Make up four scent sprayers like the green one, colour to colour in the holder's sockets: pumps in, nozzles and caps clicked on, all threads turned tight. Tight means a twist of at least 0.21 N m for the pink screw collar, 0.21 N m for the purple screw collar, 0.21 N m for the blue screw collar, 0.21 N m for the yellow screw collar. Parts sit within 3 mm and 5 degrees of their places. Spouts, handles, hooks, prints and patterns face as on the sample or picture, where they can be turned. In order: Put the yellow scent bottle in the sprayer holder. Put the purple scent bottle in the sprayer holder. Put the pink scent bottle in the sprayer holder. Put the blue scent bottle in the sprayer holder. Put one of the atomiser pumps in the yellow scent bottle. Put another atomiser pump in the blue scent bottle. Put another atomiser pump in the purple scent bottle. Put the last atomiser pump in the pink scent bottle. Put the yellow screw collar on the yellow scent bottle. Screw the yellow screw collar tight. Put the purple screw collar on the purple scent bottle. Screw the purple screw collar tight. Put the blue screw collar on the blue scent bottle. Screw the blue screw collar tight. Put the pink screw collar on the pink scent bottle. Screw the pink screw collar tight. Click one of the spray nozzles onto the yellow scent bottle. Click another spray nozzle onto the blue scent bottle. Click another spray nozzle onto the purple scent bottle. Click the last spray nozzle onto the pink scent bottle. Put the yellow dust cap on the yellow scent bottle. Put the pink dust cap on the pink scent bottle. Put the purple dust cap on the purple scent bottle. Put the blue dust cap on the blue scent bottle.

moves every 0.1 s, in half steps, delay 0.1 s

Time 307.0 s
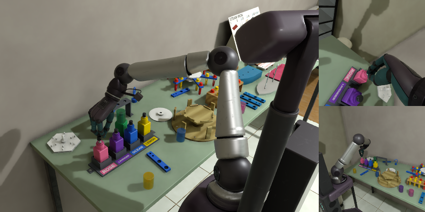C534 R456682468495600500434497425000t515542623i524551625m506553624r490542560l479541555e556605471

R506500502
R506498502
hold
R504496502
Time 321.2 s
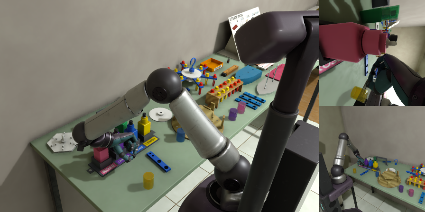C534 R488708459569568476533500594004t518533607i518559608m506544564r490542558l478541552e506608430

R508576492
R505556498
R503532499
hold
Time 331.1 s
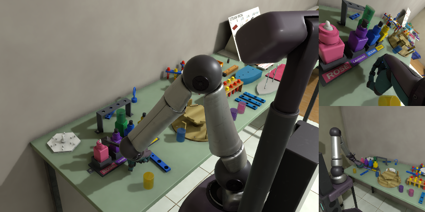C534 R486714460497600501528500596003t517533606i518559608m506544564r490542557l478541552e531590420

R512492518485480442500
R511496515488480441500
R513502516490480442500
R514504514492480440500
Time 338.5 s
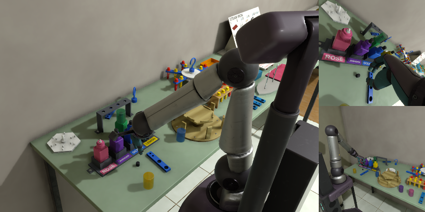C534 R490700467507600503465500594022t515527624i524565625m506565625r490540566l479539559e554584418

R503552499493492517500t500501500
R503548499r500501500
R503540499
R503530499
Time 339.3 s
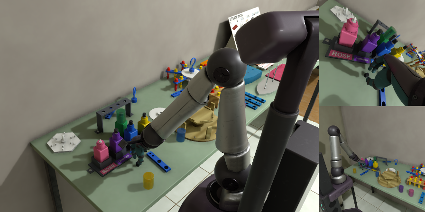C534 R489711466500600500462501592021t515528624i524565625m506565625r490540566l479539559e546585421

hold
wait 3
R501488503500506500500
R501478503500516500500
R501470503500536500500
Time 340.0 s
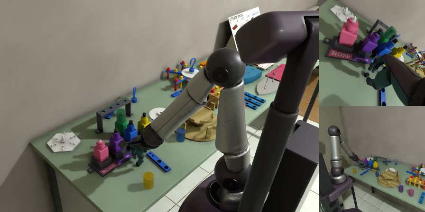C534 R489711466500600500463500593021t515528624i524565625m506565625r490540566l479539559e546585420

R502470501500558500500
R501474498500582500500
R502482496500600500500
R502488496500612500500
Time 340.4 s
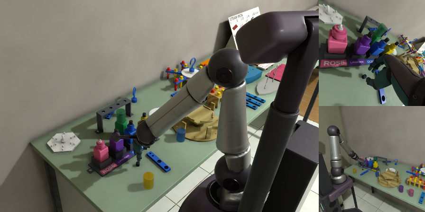C534 R489706467500600500496500600021t515528624i523565625m506565625r490540566l479539559e544586420

R501492498500616500500
R501496498500618500500
R500498500500618500500
R500502500500620500500
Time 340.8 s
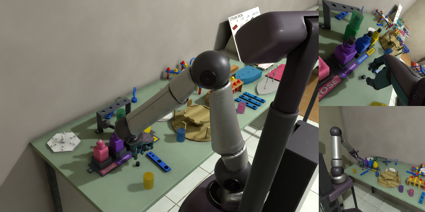C534 R489705467499600500558500582021t515528624i523565625m506565625r490540566l479539559e532590423

R500504500498618499500
R500506500498614499500e440538540
R502510501498606499500
R502516501500590500500
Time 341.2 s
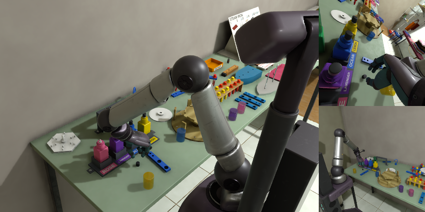C534 R488706466499600501596501529021t515528624i523565625m506565625r490540566l479539559e522596428

R502520501500572500500
R502526501500548500500
R503526499500528500500
R503520499
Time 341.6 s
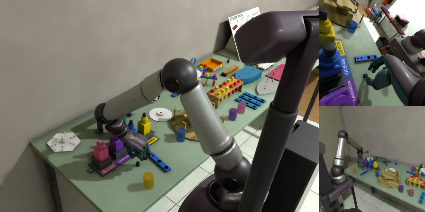C534 R488710467500600501599500489021t515528624i523565625m506565625r490540566l479539559e517600432

R503510499
hold
hold
R504500502
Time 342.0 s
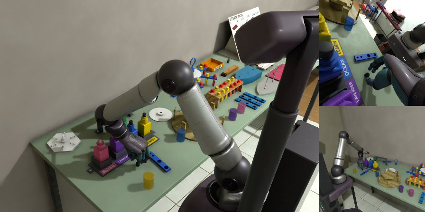C534 R489711467500600501599500487021t515528624i523565625m506565625r490540566l479539559e516601432

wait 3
R503510499498502499500
R503518499
R503524499
R502522501
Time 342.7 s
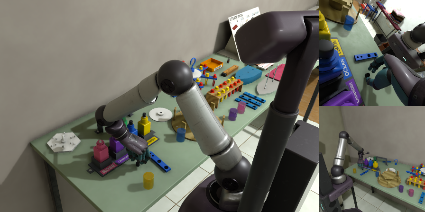C534 R489713466500600500599500487021t515528624i523565625m506565625r490540566l479539559e515602433

R502514501499500502500
hold
hold
hold
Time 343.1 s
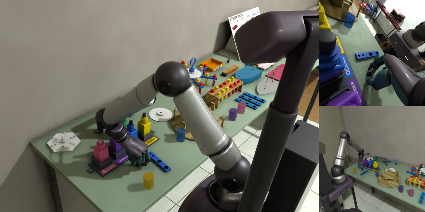C534 R489716467500600500599500487021t515528624i523565625m506565625r490540566l479539559e514603434

Rt500504500i500495500m500495500
hold
Rt500504500i500495500m500495500
Rt500504500i500494500m500495500
Rt500504500i500495500m500495500
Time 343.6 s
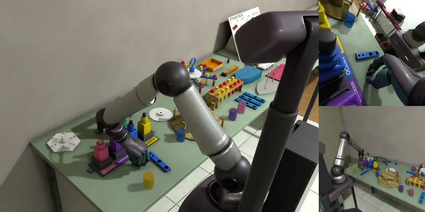C534 R488716467500600500599500487012t515532624i524560626m506560626r490540566l479539559e514603434

Ri500494500m500495500
Rt500501499i500498499m500499499
Rt500506498i499497498m500498498r500500499l500500499
R504498500t501508497m500498498r500500497l500500497
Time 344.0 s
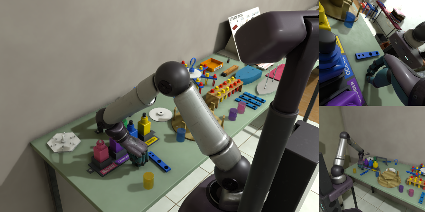C534 R488716467500600500599500487008t515533624i524556625m506557625r490540566l479539559e514603434

R504484500t501508498i499497499m500497499
R502464501500498500500r500500497
R500434500500492500500r500500497l501500498
R497410501500484500500l501501498
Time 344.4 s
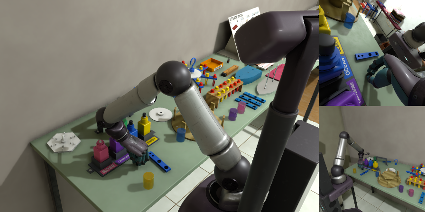C534 R489711467500600500599500488007t515535624i524557626m506557626r490540562l479539556e516601432

R494388500500466500500r500500497l500501498
R487380499500446500500r500500497l500500498
R480386500500426500500
R476400501500412500500r500501498l500501498
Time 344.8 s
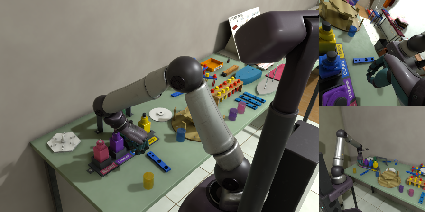C534 R487695467500600500600500508007t515535624i524557626m506557626r490540559l479540554e525594427

R474420500500402500500
R472434499500394500500
R472448499500390500500r499501499
R471458501502388501500
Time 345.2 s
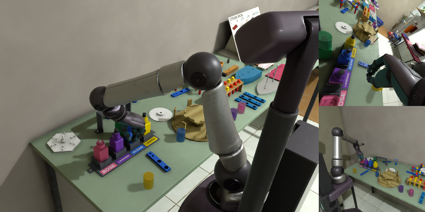C534 R482682467500600499581501559007t515535624i524557626m506557626r490541558l479541552e536588421

R470468500502386501500
R470474500502386501500
R470480498500384500500
R472484499500384500500
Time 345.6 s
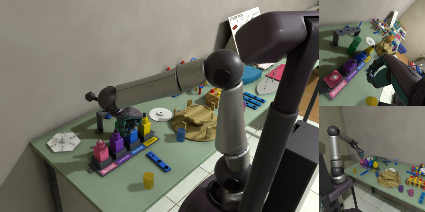C534 R477677467500600499530501595007t515535624i524557626m506557626r490542557l478541552e549585418

R470490498500384500500
R471492501502386501500
R471496501501392503500
R476498501499400502500
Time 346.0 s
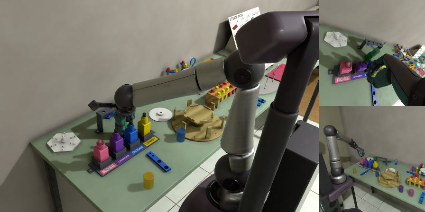C534 R471676466502600500459501591007t515535624i524557626m506557626r490542557l478541552e559583416

R478498502499410502500
R480498502501418503500
R481498503500424504500
R481498505501426503500
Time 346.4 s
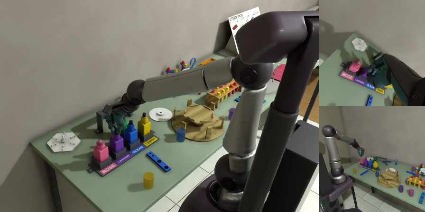C534 R468676466502600500425502566007t515535624i524557626m506557626r490542557l478541552e561583416

R481498505501424503500e488504534
R480498502501422503500e488504549
R478498502499416502500e486508566
R474498500499404502500
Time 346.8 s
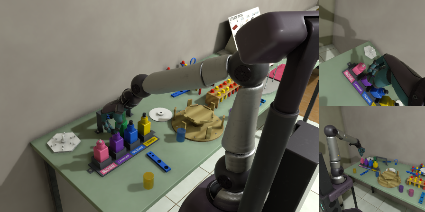C534 R465676467502600501405501530007t515535624i524557626m506557626r490542557l478541552e558584422

R470498500498394504500
R470500500498386504500
R469502502498384504500
R471504501499388502500
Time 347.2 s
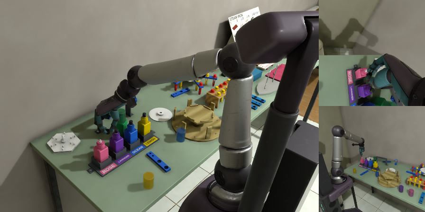C534 R459676467501600501406501465007t515535624i524557626m506557626r490542557l478541552e552588439

R473506502499398502500
R480508500499412502500
R485512500499430502500
R489516500500452500500
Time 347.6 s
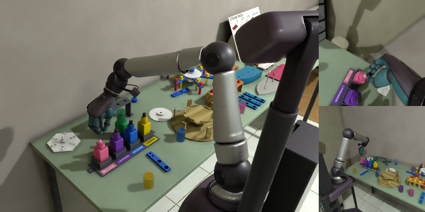C534 R455677467500600501433500426007t515535624i524557626m506557626r490542557l478541552e544596454

R494520500500472500500
hold
hold
hold
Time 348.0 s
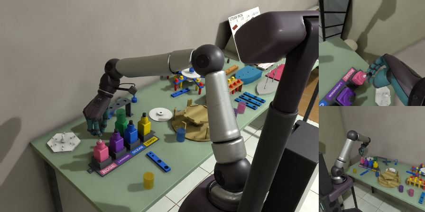C534 R453680467500600500446500416007t515535624i524557626m506557626r490542557l478541552e541599458

hold
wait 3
R504506502495498502500
R504512502491496505500
R504518502491496505500
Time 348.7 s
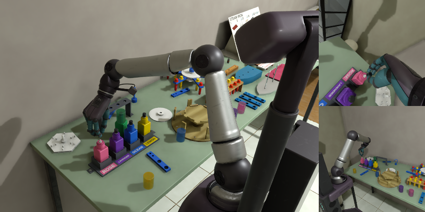C534 R454681467499600499447499415007t515535624i524557626m506557626r490542557l478541552e541600459

R503518499494498504500
R503516499
R503512499
hold
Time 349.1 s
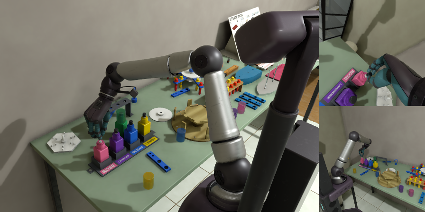C534 R454684467497600496448495415007t515535624i524557626m506557626r490542557l478541552e541601461

R503504499
hold
Rt500505499m500496498r500501500
hold
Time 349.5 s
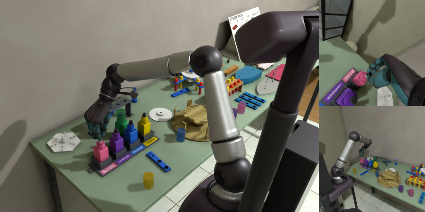C534 R454684467497600496448495415007t515535624i524557626m506557625r490542557l478541552e541601461

hold
Rt501513496i499493498m500494497
R502502501t502523491i498489496m499490495
R502504501t503527489i497487495m499488494
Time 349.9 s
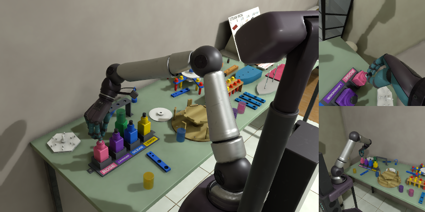C534 R454684467497600496448495415006t515534624i524556625m506556625r490542558l478541552e541601461

R504508502t503527489m499487494r500500499l500500499
R504512502i497486494
R504518502t502525489m500487493
R504522502r500501499l500501499
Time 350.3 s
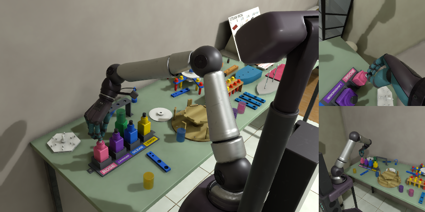C534 R454685467497600496448495415004t515537624i524556625m506556625r490542557l478541551e541602462

R506526502
R508530501
R507534503
R507536503
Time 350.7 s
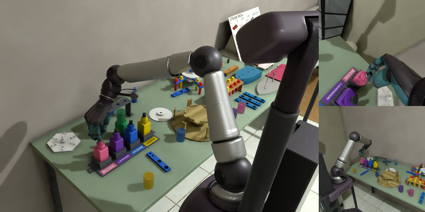C534 R454686467496600496448494415004t515537623i524556625m506557625r490543556l478542551e541602462

R506538502
hold
hold
hold
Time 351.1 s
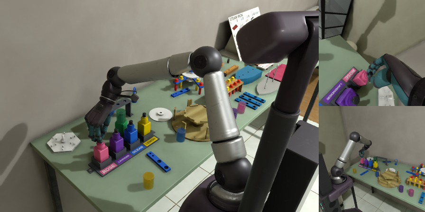C534 R454687467496600496448494415004t513537623i524555625m506558624r490543556l478542551e541602462

R504514502t502513496i498493498m499493498
R502502501t500501500i500500501m500499500
R502500501t500498500i500502500m500502500
R503500499t500496500i500504499m501504500
R504490500500500500500t500489500i501514499m500511500r500499502l500499501
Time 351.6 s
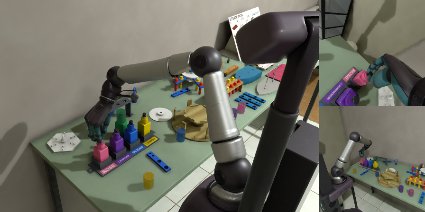C534 R454687467497600496448495415008t513535623i525557626m506559625r490543556l478542551e541602462

R508476497t501475500i500524499m500525500r500500504l501497503
R528466486499504502500t502480500i499523499m500521500r500499505l501498506
R551468471502510501500t501488500i498512500m500511500r500497505l501499504
R585478453503518499500r500497504l500500502
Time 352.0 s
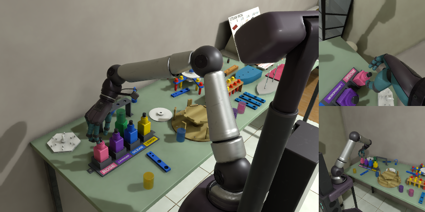C534 R456684466497600496447494415052t514514624i524580625m507582625r490542560l478540555e544599459

R609488437503526497500t500500501i500499501r500498503l500500502
R628496427502530496500r500500502
R638504423502532496500i500499500r500500502
R641516422502532494500r500500502l500500502
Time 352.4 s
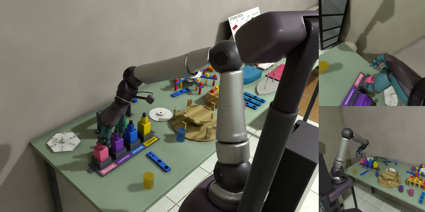C534 R473681456497600498436496423053t515513624i524581625m506581625r490540564l478540557e558588440

R635532424502530494500
R618556434502526494500
R596574447502522496500l501500501
R565582464
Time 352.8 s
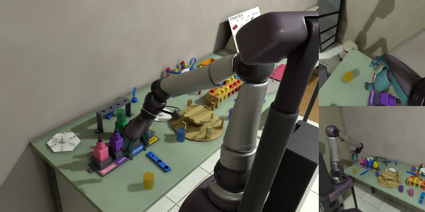C534 R494687445499600500424499435052t515513625i524580625m506581625r490540566l478540559e565583418

R540578477501510498500
R520564489
R510548496
hold
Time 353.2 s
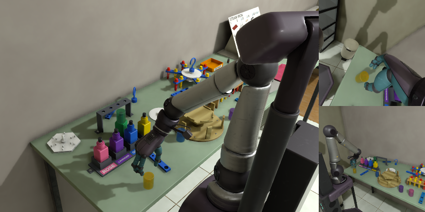C534 R500699441500600500421500439052t515513625i524580625m506581625r490540566l479540559e564583422

R503512499
hold
hold
hold
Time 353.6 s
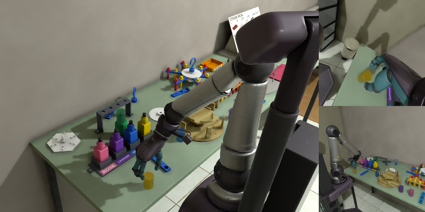C534 R500702441500600500421500439052t515513625i524580625m506581625r490540566l479540559e564584424

R502500501
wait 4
R500500500
hold
hold
hold
R500510500
R500522500
